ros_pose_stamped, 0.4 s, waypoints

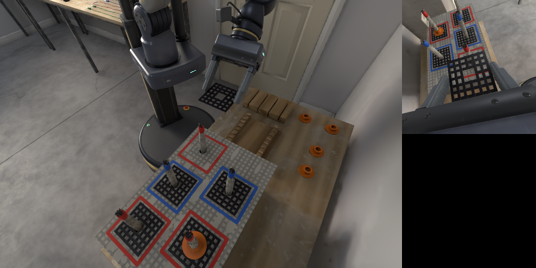R 555 -19 308, 29 -65 -70, -92 -40 -1, 78. Base. Camera 850 -227 609, -56 27 -79, 50 86 -6
pose: {position: {x: 0.5548, y: -0.0189, z: 0.3084}, orientation: {x: 0.770, y: -0.507, z: 0.328, w: 0.207}}
gripper: {position: 0.0778}
base: {forward: 0.0000, left: 0.0000, turn_left: 0.000}

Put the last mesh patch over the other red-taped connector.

pose: {position: {x: 0.5882, y: -0.0930, z: 0.2955}, orientation: {x: 0.768, y: -0.510, z: 0.327, w: 0.209}}
gripper: {position: 0.0717}
base: {forward: -0.0002, left: 0.0000, turn_left: 0.000}
